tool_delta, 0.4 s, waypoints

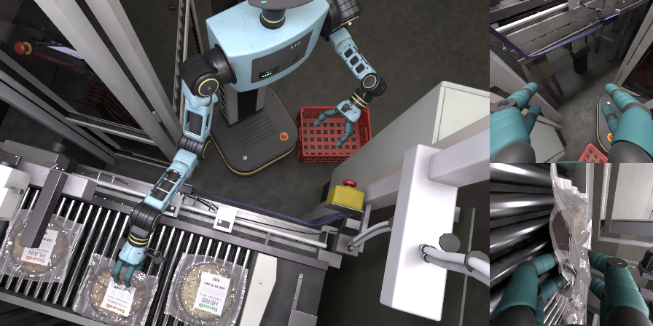R -350 1081 -98, -36 47 -80, -19 -88 -43, 4, tips 19 -7 125, 19 13 130, -19 14 130, -19 -6 124. L 318 1175 399, -58 57 -58, -63 14 77, 95, tips 18 56 131, 19 -56 131, -19 -56 131, -19 56 131. Camera 2010, 1 97 24, 100 -1 0

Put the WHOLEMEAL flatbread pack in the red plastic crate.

R500503497501500500496t500519489i500458467m500457467r500531478 L500500501500500500500t500501500i500500500m500500500r500500500
